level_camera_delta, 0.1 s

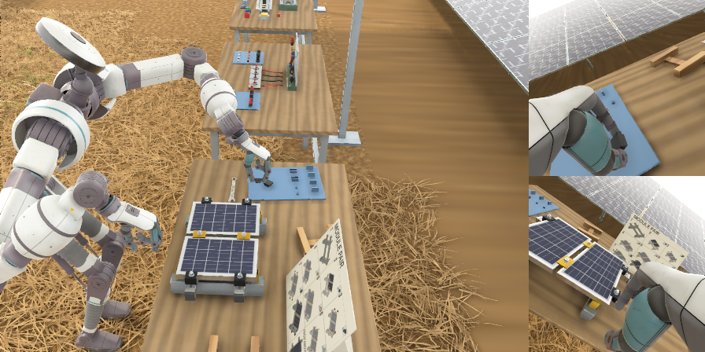R -337 1018 1108, 0 100 0, 100 0 -3, 23, tips 21 28 153, 22 89 155, 9 54 93. L 0 1156 1679, -1 98 -20, -100 0 2, 13, tips 21 -36 153, 23 -81 155, 9 -56 79. Base. Camera 1232, 1 56 83, 100 -2 0

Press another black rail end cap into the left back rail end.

R500501500500500500501t500500500i500500500m500500500 L485496463464501501487t502483495i503517495m500500500 B500500500
